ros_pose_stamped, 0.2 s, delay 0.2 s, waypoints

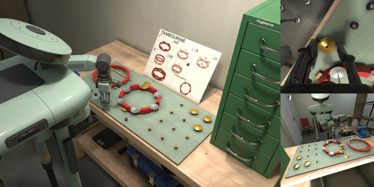R 481 107 38, 0 0 -100, 80 60 0, 46. Base. Camera -160 -754 929, 57 55 -62, 70 -71 1
pose: {position: {x: 0.4814, y: 0.1074, z: 0.0382}, orientation: {x: 0.449, y: 0.894, z: 0.002, w: 0.001}}
gripper: {position: 0.0463}
base: {forward: 0.0000, left: 0.0000, turn_left: 0.000}

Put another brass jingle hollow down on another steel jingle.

pose: {position: {x: 0.4813, y: 0.1074, z: 0.0406}, orientation: {x: 0.526, y: 0.850, z: 0.002, w: 0.001}}
gripper: {position: 0.0538}
base: {forward: -0.0007, left: 0.0001, turn_left: 0.000}
